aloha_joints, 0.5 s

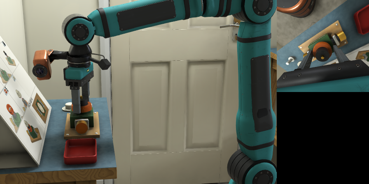R joints -26 0 101 0 79 28, 601 257 949, 0 0 -100, 5 100 0, 68. Camera 245 1360 1344, 16 -94 -30, -99 -16 0
[-0.445, 0.005, 1.757, -0.002, 1.377, 0.494, 0.62]

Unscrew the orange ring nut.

[-0.445, 0.004, 1.757, -0.002, 1.376, 1.731, 0.62]
